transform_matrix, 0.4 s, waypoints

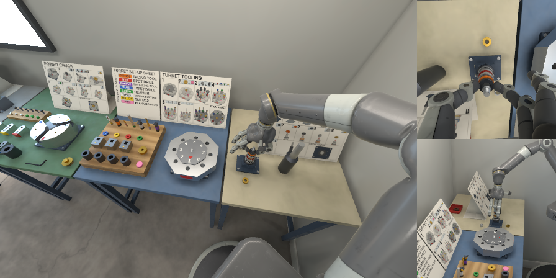R 448 378 991, -2 3 -100, -51 86 3, 28, tips 0 -27 176, 30 95 176, 0 24 178, -30 95 176. Base. Head 46 52. Camera -8 211 1636, 43 44 -79, 72 -70 0
matrix: -0.858 -0.514 -0.015 0.448 -0.514 0.858 0.027 0.378 0.000 0.031 -1.000 0.991; gripper: 0.028; thumb: 0.000 -0.027 0.176; index: 0.030 0.095 0.176; middle: 0.000 0.024 0.178; ring: -0.030 0.095 0.176
base: 0.000 0.000 0.000
head: 0.801 0.908

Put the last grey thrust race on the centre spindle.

matrix: -0.858 -0.514 -0.015 0.449 -0.514 0.857 0.027 0.378 -0.001 0.031 -1.000 0.998; gripper: 0.035; thumb: 0.000 -0.031 0.176; middle: 0.000 0.028 0.178
